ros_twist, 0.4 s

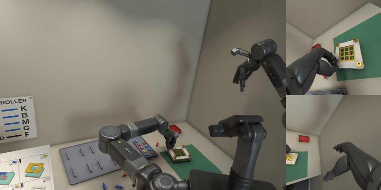R 545 -85 1293, 0 0 -100, 100 -1 0, 96, tips 15 -12 123, 21 106 124, 4 106 125, -13 107 122, -28 104 102. L 575 186 849, 1 0 -100, -78 63 -1, 5, tips 19 -37 124, 25 -59 126, 6 -55 125, -10 -43 56, -22 -41 51. Base. Camera -459 280 1599, 92 9 -39, 14 -99 10

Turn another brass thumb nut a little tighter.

right_twist: {linear: {x: 0.000, y: 0.000, z: 0.000}, angular: {x: 0.00, y: 0.00, z: 0.00}}
right_gripper: {position: 0.096}
right_thumb: {thumb_x: 0.000, thumb_y: 0.000, thumb_z: 0.000}
right_index: {index_x: 0.000, index_y: 0.000, index_z: 0.000}
right_middle: {middle_x: 0.000, middle_y: 0.000, middle_z: 0.000}
right_ring: {ring_x: 0.000, ring_y: 0.000, ring_z: 0.000}
right_little: {little_x: 0.000, little_y: 0.000, little_z: 0.000}
left_twist: {linear: {x: 0.002, y: 0.001, z: 0.000}, angular: {x: 0.00, y: 0.01, z: -1.55}}
left_gripper: {position: 0.000}
left_thumb: {thumb_x: -0.003, thumb_y: -0.003, thumb_z: -0.003}
left_index: {index_x: -0.001, index_y: 0.006, index_z: -0.004}
left_middle: {middle_x: 0.000, middle_y: 0.000, middle_z: 0.000}
left_ring: {ring_x: 0.000, ring_y: 0.000, ring_z: 0.000}
left_little: {little_x: 0.000, little_y: 0.000, little_z: 0.000}
cmd_vel: {linear: {x: 0.000, y: 0.000}, angular: {z: 0.000}}
